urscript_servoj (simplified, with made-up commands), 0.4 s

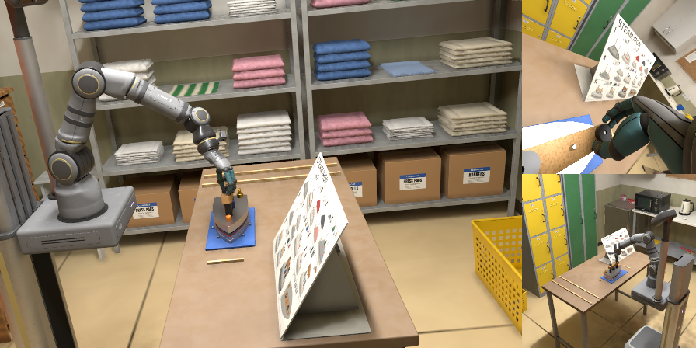R joints 13 18 22 109 -55 50 98, 505 -40 153, -1 0 -100, 56 -83 -1, 31, tips 13 18 104, 20 61 105, 6 61 105. Torso joints 577. Base. Camera 641 -1437 728, -2 93 -36, 100 -1 -9
servoj([0.2311, 0.3155, 0.3773, 1.9088, -0.9589, 0.8659, 1.7151])
rq_move(157)
set_thumb([0.013, 0.018, 0.104])
set_index([0.020, 0.061, 0.105])
set_middle([0.006, 0.061, 0.105])
set_torso([0.577])
set_base([0.000, 0.000, 0.0000])

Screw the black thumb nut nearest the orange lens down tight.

servoj([0.6659, 0.2003, 0.6013, 2.0808, -0.5438, 0.2925, 0.5375])
set_index([0.020, 0.062, 0.106])
